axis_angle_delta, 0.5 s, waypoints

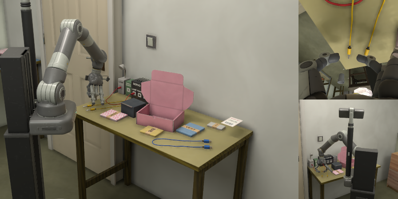R 217 537 55, -19 -8 -98, 38 -93 0, 45, tips 0 -35 158, 30 125 157, 0 33 160, -30 125 157. Camera 407 -1860 987, 7 93 -37, 100 -7 2

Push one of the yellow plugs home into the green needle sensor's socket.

position: -0.5 0.2 -2.0; rotation: 0.23 -0.12 -0.97 0.4; gripper: 4.5; thumb: 0.0 0.0 0.1; index: 0.0 0.0 -0.1; middle: 0.0 0.0 0.0; ring: 0.0 0.0 0.0
